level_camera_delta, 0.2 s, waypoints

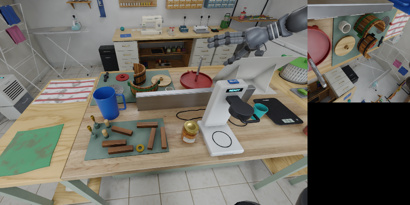R 324 262 625, -69 61 40, -72 -66 -23, 152, tips 0 -92 177, 15 90 178, -15 90 178. Base. Head -9 43. Camera 610, 0 69 73, 100 1 0

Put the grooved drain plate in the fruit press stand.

R466514510497499498500t500500500i500500500m500500500 B500500500
